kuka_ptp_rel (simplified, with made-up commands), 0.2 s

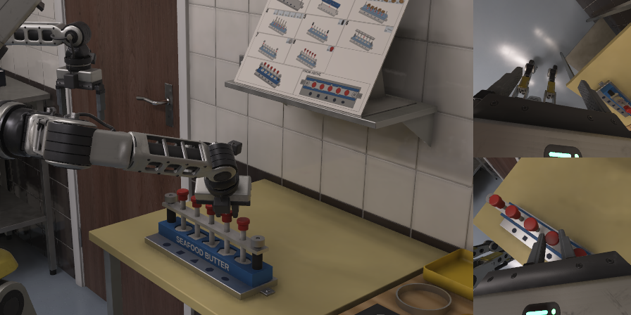R joints 70 137 -90 103 -38 55 -73, 199 -570 142, 61 22 -76, 34 -94 0, 25. L joints 118 5 -96 82 -62 90 -104, 401 -48 247, 0 0 -100, 0 -100 0, 110. Torso joints 433. Base. Camera -1106 -1205 757, 86 40 -32, 43 -90 0

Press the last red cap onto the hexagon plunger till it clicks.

R: PTP_REL {A1 -0.23, A2 0.16, A3 0.54, A4 -0.06, A5 0.07, A6 0.54, A7 0.10}
R: GRIP(40.4)
L: PTP_REL {A1 0.00, A2 0.14, A3 0.00, A4 0.18, A5 -0.01, A6 -0.06, A7 0.04}
